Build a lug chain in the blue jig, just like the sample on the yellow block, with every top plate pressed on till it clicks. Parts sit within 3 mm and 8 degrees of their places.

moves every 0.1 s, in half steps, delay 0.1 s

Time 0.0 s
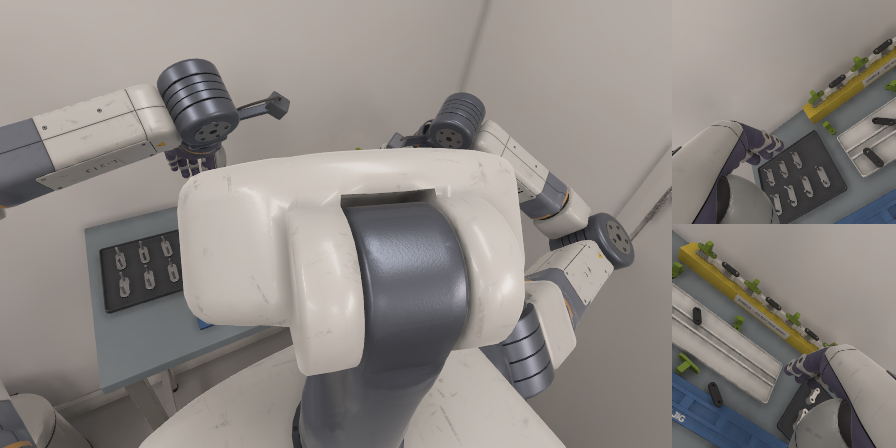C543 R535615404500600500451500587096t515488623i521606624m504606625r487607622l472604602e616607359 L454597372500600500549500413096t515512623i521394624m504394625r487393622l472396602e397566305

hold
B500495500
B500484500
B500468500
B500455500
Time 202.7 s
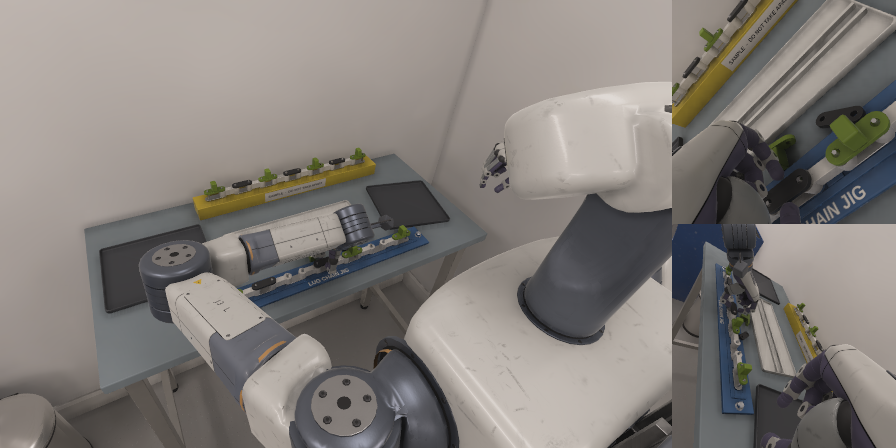C543 R603628432474597500403474501014t515526624i515567625m506544574r490540566l479539559e683587367 L503672400493599490546494411012t518472607i517434608m507457569r490459561l478460555e448615337

L500490500501500498500m500499505r500500502l500500503
L500488497512498492500r500500502
L499490494520494485500i500501500r500500502l500500502
L501494493515496489500r500500502
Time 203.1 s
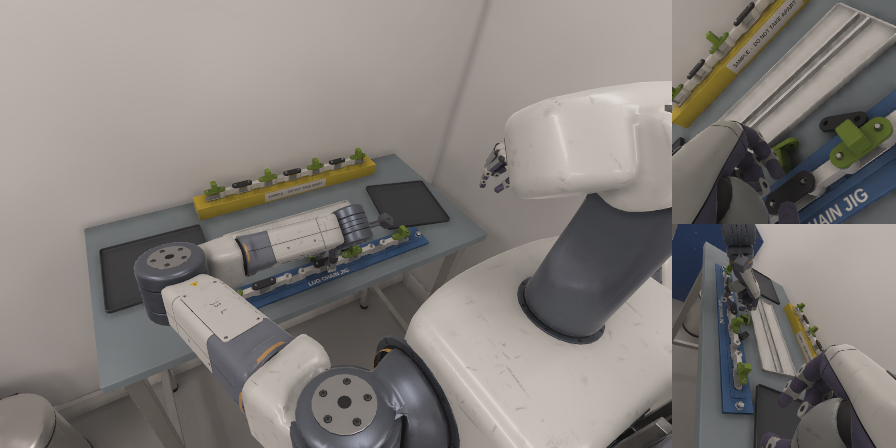C543 R603629432474597500403474501014t515526624i515567625m506544574r490540566l479539559e683587367 L504670400498600497547498412012t517472606i518434608m507456574r490459563l478460558e446615334

L500498497507498495500r500500502
Lr500500502l501500501
hold
L500500500r500501501l501501501
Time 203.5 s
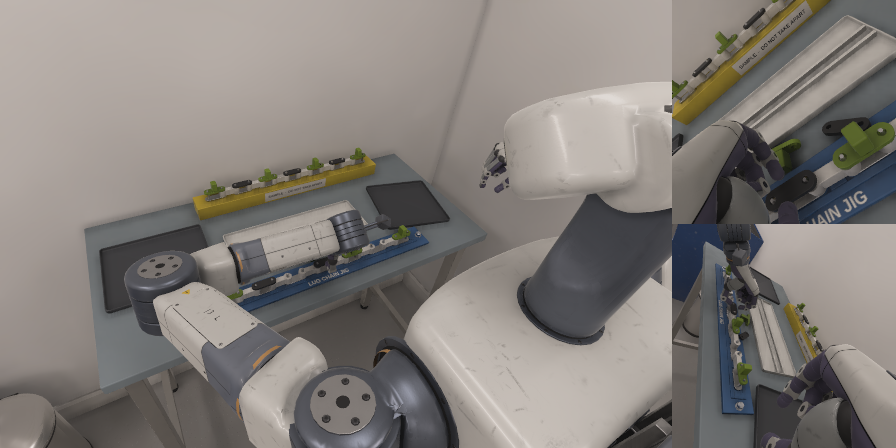C543 R603629432474597500403474501014t515526624i515567625m506544574r490540566l479539559e683587367 L504669400501600500548500412012t517472606i518435608m507456574r490459565l479460559e445616333

Lt500495500i500505500
hold
Li501505500
Li501505500
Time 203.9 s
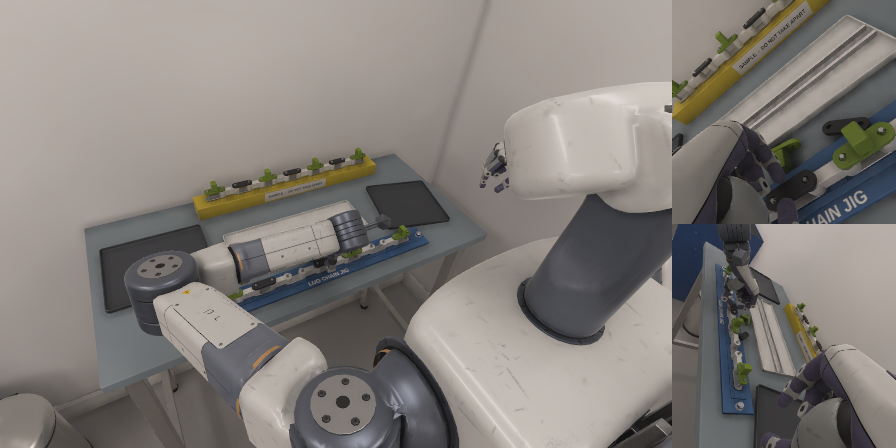C543 R603628432474597500403474501014t515526624i515567625m506544574r490540566l479539559e683587367 L504669399501600500548499412005t517468606i518439608m507456574r490460566l479461560e445616333

Lt500499500i500505500
Lt500498500i500505500
Lt500497500i500505500
Lt500496500i501505499
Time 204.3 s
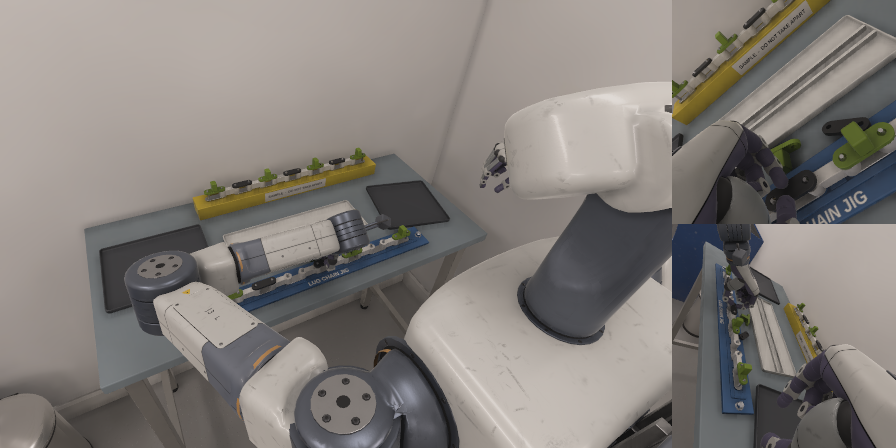C543 R603628432474597500403474501014t515526624i515567625m506544574r490540566l479539559e683587367 L504669399501600500548499412000t517465606i519445608m507456574r490460566l479461560e445616333

hold
Lt500497500
Lt500497500i500501500
Lt500496500i500501500
L500502500t500496500
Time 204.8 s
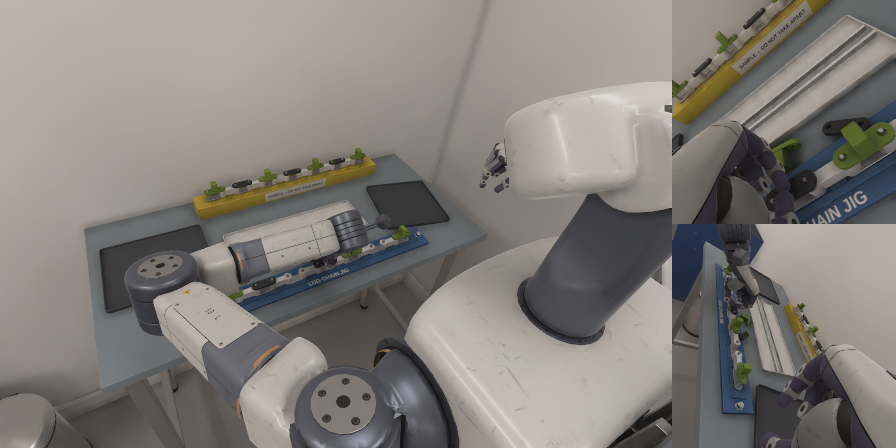C543 R603629432474597500403474501014t515526624i515567625m506544574r490540566l479539559e683587367 L504669399501600500548499412000t517461607i519448608m507456574r490460566l479461560e445616333

L500504500t500499499
L500510500t501498498i501503498m500500499r500500499l500499498
L500512500m500500497r500500497l500500498
L500516500i500503499l500500497
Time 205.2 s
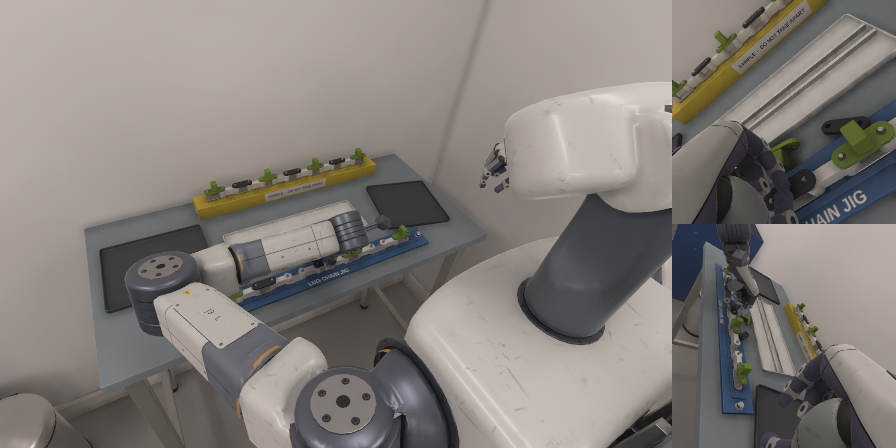C543 R603628432474597500403474501014t515526624i515567625m506544574r490540566l479539559e683587367 L504670400501600500548500412000t517460606i520449607m507456573r490460565l479461559e445617333

L500520500t500497499m500500497r500500497l500500498
L500526497t501494498i501505499m500500497r500499497l501499498
L500532497i501505498m500500497r500500497l501499498
L500532497t501494498m500500497r500500497l501499498
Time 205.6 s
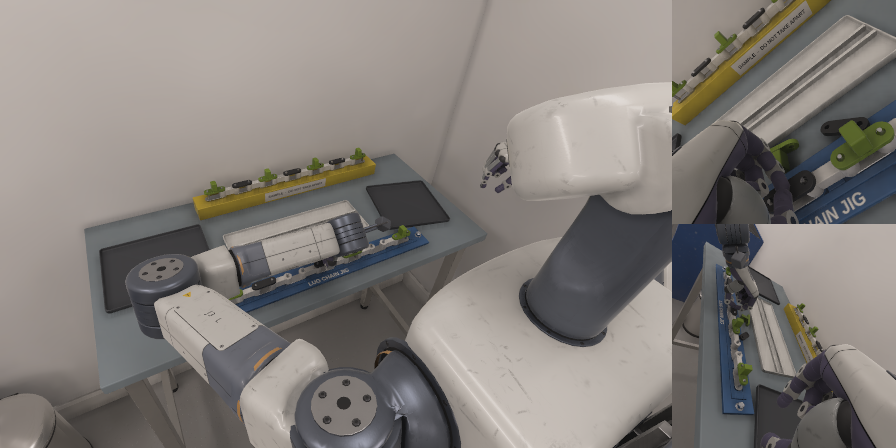C543 R603628431474597500403474501014t515526624i515567625m506544574r490540566l479539559e683587367 L504671400501600502548501412000t518460605i521450606m507456569r490459561l479460556e445618332

L501532498m500500497r500499497l500499498
L500524497m500500497r500499497l500500498e503502503
L500514497m500500497l500500498e502494504
L500502497m500500497r500499498l500499498
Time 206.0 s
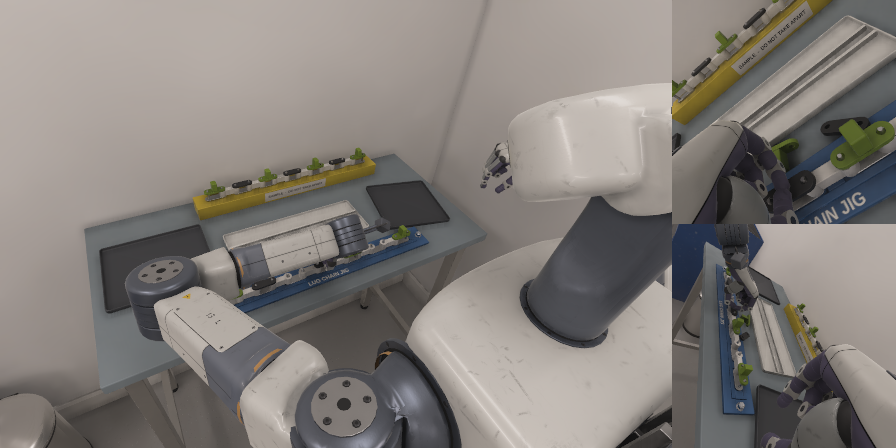C543 R604628432474597500403474501014t515526624i515567625m506544574r490540566l479539559e683587367 L504671400501600502548501412000t517460604i520450605m507456565r490459558l479460553e445617332

L500492497m500499498
L500488497l500499499
Lt501494497r500499499l500499499
hold
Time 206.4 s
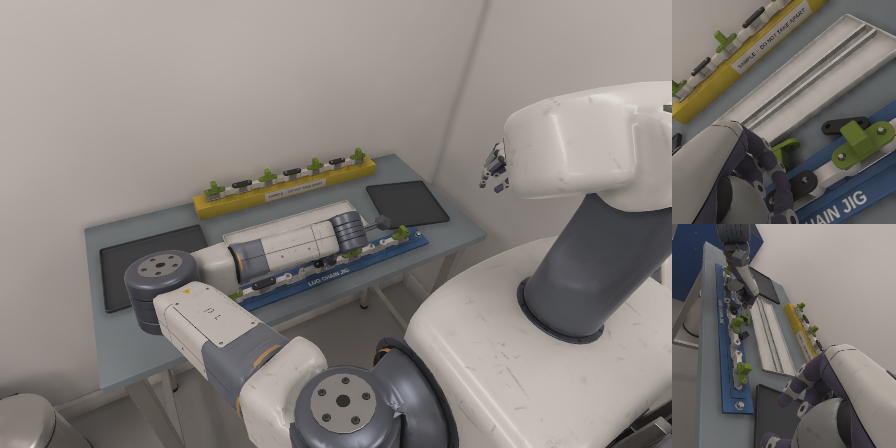C543 R603629432474597500403474501014t515526624i515567625m506544574r490540566l479539559e683587367 L504669399501600500548500412000t517460606i520450607m507455563r490458557l478458552e445616333

hold
hold
L501484506t501496498i500503498r500500501l500501500
L503470513t500503500i499495500m500501505r500501502l501502503
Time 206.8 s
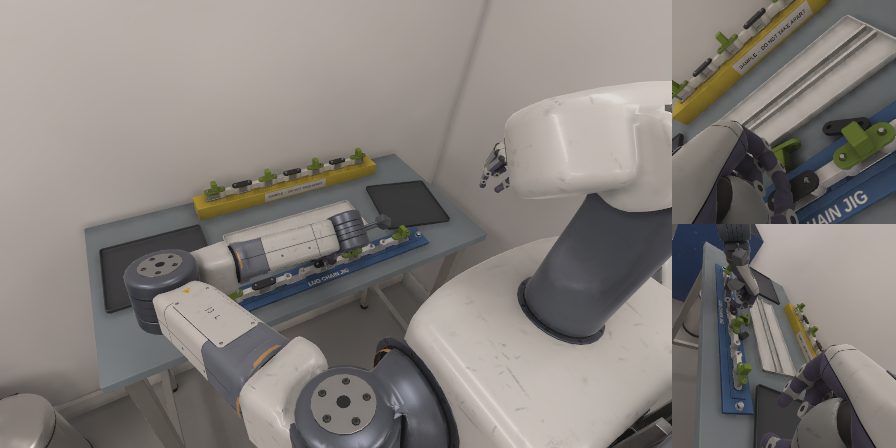C543 R603628432474597500403474501014t515526624i515567625m506544574r490540566l479539559e683587367 L504669399501600500548499412000t517460606i520450607m507455563r490457556l478458551e445615333

L505472522498506499500t500511500i498485501m500502508r500502505l501502506
L507486529498514496500t500514502i498482501m499501510r500502509l501502507
L509496533496526492500t500513502
L507500535496536489500t500506501i499495500l500501503
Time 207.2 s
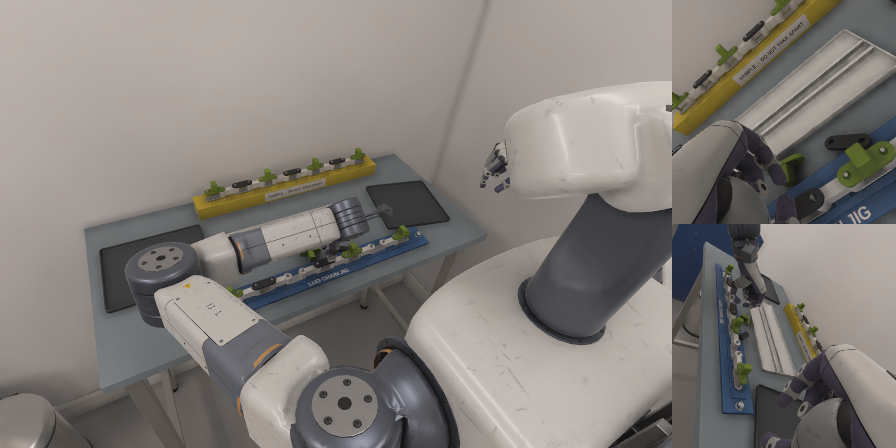C543 R603628432474597500403474501014t515526624i515567625m506544574r490540566l479539559e683587367 L505665404502600498542498409010t517471607i518434608m506457572r490460563l479461557e445613334

L506506536494546485500t500502499
L506510539491554482500l500500501e491498489
L507512542491556482500e498498499
L506510539494552482500e506500508
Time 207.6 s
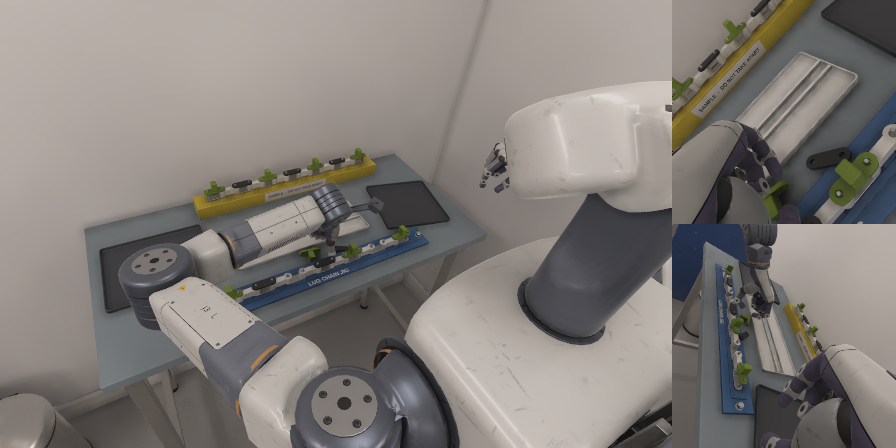C543 R603628432474597500403474501014t515526624i515567625m506544574r490540566l479539559e683587367 L507666411511599490509489401015t517474606i517432608m506456574r490460566l478461559e444612333

L507512535497544485500
L508512528497534487500
L507516519498522493500
L507518514
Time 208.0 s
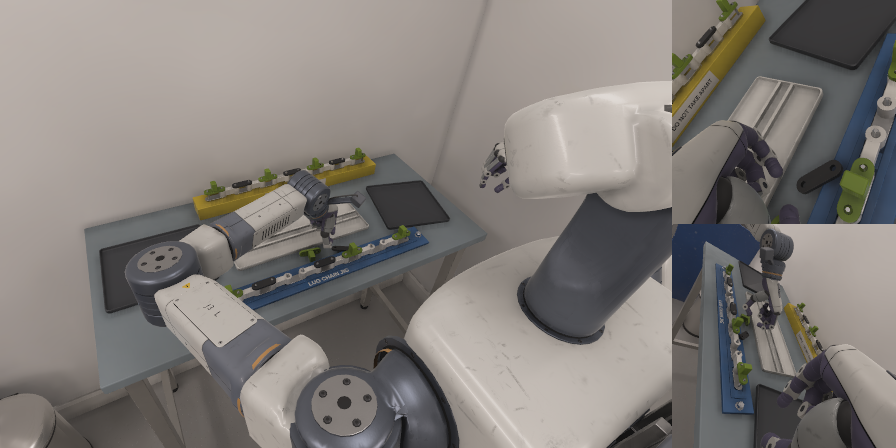C543 R603628432474597500403474501014t515526624i515567625m506544574r490540566l479539559e683587367 L509668418516597483479487403015t517474606i517432608m506456574r490460566l479461560e447614336

L503514505500502500500
L502508501
hold
L500500500
